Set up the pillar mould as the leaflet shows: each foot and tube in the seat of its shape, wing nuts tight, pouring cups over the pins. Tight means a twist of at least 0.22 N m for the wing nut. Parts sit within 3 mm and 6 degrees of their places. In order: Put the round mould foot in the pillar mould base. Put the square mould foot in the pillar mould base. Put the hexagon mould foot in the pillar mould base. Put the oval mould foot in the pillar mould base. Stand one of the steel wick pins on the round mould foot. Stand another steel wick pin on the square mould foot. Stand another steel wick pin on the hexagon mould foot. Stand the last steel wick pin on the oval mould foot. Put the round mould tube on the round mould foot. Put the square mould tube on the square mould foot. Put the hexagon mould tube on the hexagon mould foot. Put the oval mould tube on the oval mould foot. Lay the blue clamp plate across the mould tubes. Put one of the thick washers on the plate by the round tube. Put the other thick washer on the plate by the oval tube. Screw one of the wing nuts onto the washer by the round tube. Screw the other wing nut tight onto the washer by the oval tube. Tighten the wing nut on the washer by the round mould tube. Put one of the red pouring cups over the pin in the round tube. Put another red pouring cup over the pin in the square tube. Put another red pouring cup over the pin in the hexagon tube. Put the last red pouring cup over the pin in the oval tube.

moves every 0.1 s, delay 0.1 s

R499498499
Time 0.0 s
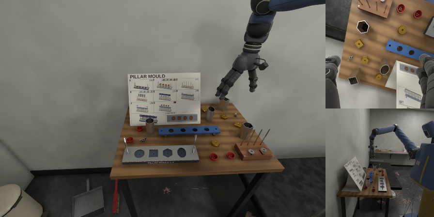C536 R587580395501600499404500471153t500408677i515590678m485590678e647469305 E483535

R499497499
R499494498e502498501
R499488498e502492501
R499483498e502487502
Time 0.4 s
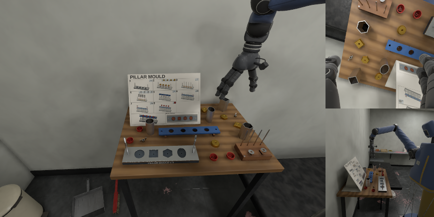C536 R587580395500600499404500471153t500408677i515590678m485590678e647469305 E483535

R499479499e501483502
R500476499e501481501
R500473499e500480500
R499475498e501481501
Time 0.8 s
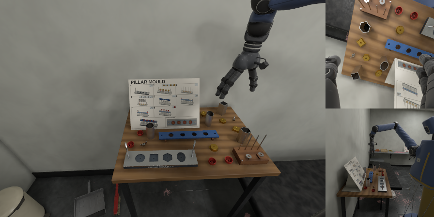C536 R588579395500600499404500471153t500408677i515590678m485590678e646468304 E483535

R499477498e501481502
R499478499e501481502
R499477499e501481501
R499477498e501481501
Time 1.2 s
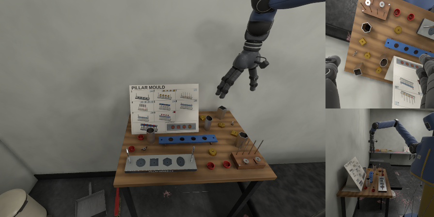C536 R587579395500600499404500471153t500408677i515590678m485590678e646469304 E483535

R499478498e502482502
R499478498e502482502
R499478499e501481502
R499476499e501480501
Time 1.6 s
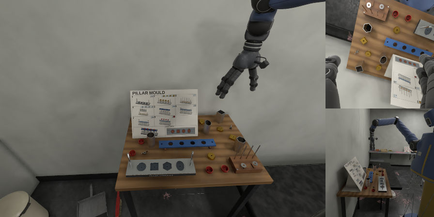C536 R587579395500600499404500471153t500408677i515590678m485590678e646468304 E483535

R499476498e501481501
R499478498e501483502
R499481498e502484502
R499480499e502483502
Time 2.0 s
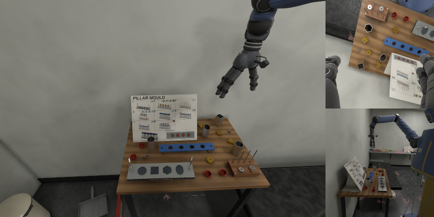C536 R587579395500600499404500471153t500408677i515590678m485590678e646468304 E483535

R500478499e501482502
R499478498e501482502
R499479498e501482502
R499477498e501482502
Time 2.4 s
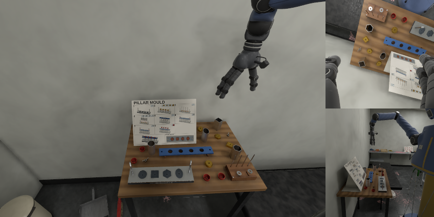C536 R587579395500600499404500471153t500408677i515590678m485590678e646469304 E483535

R499477498e501482502
R499480499e502483502
R499483499e502484503
R499487498e503488504
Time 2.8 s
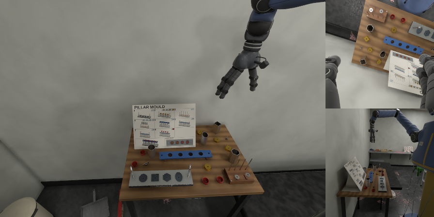C536 R587579395500600499404500471153t500408677i515590678m485590678e646469304 E483535

R499493498e502495503
hold
hold
hold
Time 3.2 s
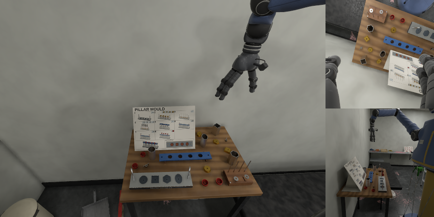C536 R587581395501600499404500471153t500408677i515590678m485590678e647469305 E483535

hold
hold
B499500495
B497500481
B496500465
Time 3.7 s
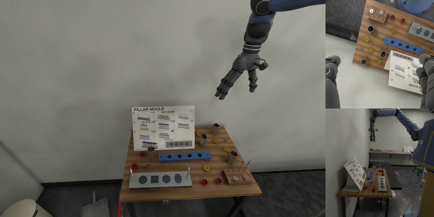C536 R587581395501600499404500471153t500408677i515590678m485590678e647469304 E483535

B495500457
B495500462
B496499476
hold
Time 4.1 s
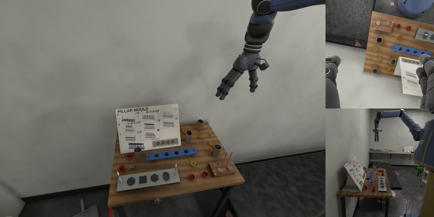C535 R587580395500600499404500471153t500408677i515590678m485590678e646469306 E483535

hold
hold
hold
hold
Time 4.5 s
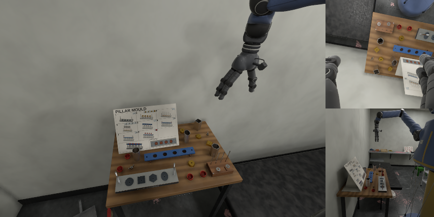C536 R587581395501600499404500471153t500408677i515590678m485590678e647469304 E483535

hold
hold
hold
hold
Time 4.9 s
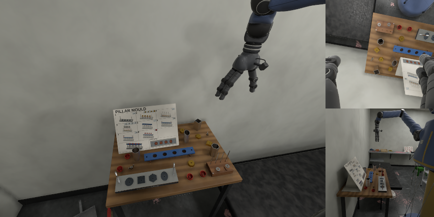C536 R587580395500600499404500471153t500408677i515590678m485590678e646469305 E483535

E497510
E491533
R500498497 E483557
E480569
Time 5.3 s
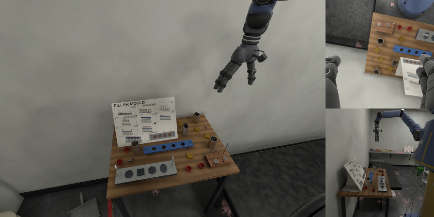C542 R582578398501600499405500468153t500408677i515590678m485590678e644467310 E481542

E483559
hold
hold
hold
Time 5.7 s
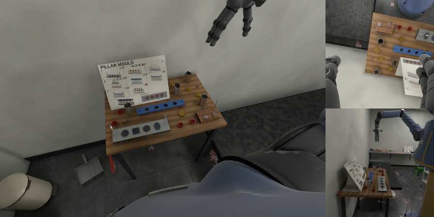C553 R572574405501600499407500463153t500408677i515590678m485590678e639463321 E478553

hold
hold
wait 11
R498495498t500508500i500492500m500492500
R496493497t500512500i500488500m500488500
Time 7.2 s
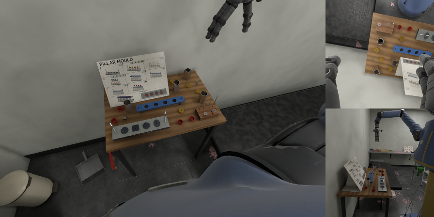C554 R572573406501600499407500463153t500410677i515588678m485588678e639462321 E478553

R491504494500499500500t500511500i500489500m500489500
R486520492t500509499i500490499m500490499
R482534490500498500500t500507500i500489500m500489500
R479541489t500506500i500489500m500489500
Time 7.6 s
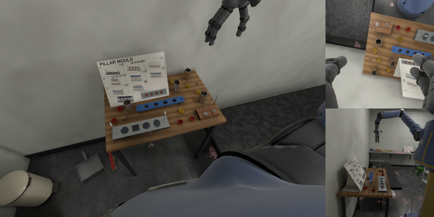C554 R567581403501600499408500461127t500424677i515573678m485573678e638464325 E478553

R477544488501498501500t500506500i500488500m500488500
R476545487501498501500t500507500i500489500m500489500
R476546486501498501500t500507500i500489500m500489500
R476545487501498501500t500508500i500489500m500489500
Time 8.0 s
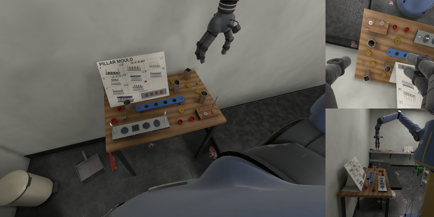C554 R558599399501600499409501459108t500431677i515561678m485561678e636469333 E478553

R476546487500498501500t500508500i500488500m500488500
R475546487500498501500t500509500i500488497m500488497
R476546488501497501500t500509499i500488491m500488491
R477546488t500510499i500488485m500488485
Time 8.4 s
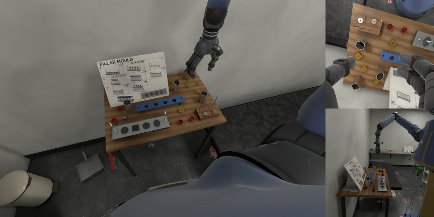C554 R547623393501600499411501455080t500442677i515544675m485544675e626476349 E478553

R478547488501498501500t500509500i500488485m500488485
R479548489t500511494i500491490m500491490
R482549490500498501500t500512489i500497496m500497496e482530531
R484549492t500512485i500498499m500498499e482533530
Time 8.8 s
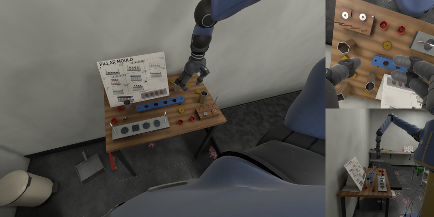C554 R538644389501600499412500453054t500456671i515532660m485532660e616486363 E478553

R487551493501499501500t500512488
R489551494501499501500t500509498i500496499m500496499
R491550495t500496504i500499500m500499500
R493548496t500498499
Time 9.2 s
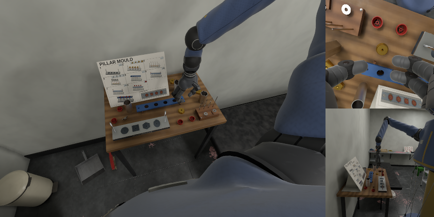C554 R533667387501600499413500451041t500466663i515530660m485530660e605499375 E478553

R496542497t500500495
R498533498t500504495
R500521499i500497499m500497499
R500512499t500509497i500492497m500492497
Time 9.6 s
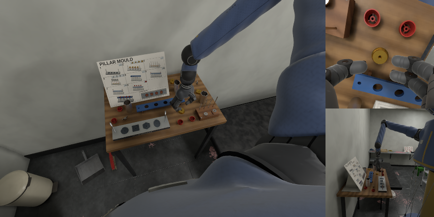C554 R532682386500600499413500451041t500467659i515530660m485530660e600510381 E478553

Rt500501500i500501500m500501500
R499500499i500503501m500503501
Rt500497501
hold
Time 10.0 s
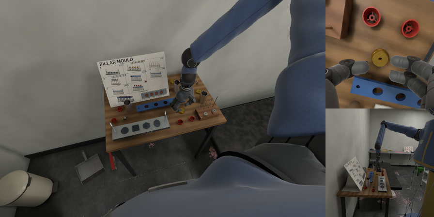C554 R532684386500600500413500451039t500468659i515530660m485530660e600511382 E478553

hold
hold
R500497498
hold
R499497498
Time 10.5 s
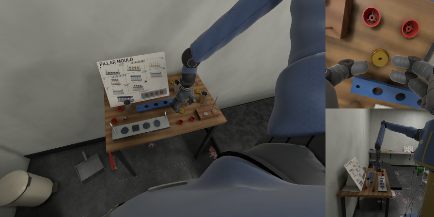C554 R532684386500600500413500451040t500468659i515530660m485530660e600511381 E478553

hold
hold
hold
R499502500
R498505500501499500500
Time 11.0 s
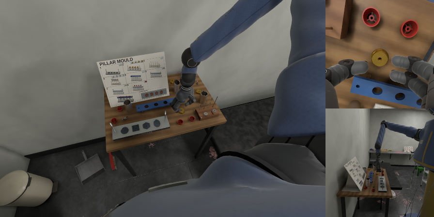C554 R532684386500600500413500451040t500468659i515530660m485530660e600511382 E478553

R499506500
R499507499
R499510499e494507504
R499513499e482502507
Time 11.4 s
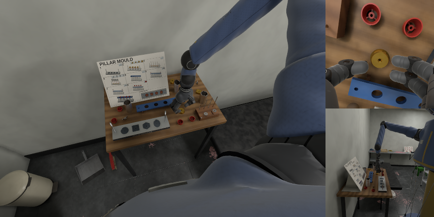C554 R532688386500600500413500451040t500468659i515530660m485530660e597513383 E478553

R499513498e474497508
R500510498e476496506
R500506499e483498504
R500502499e492500502
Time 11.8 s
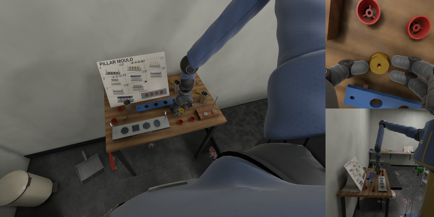C554 R532693386500600500413500450040t500468659i515530660m485530660e587511386 E478553

R500500499e498502501
hold
hold
hold
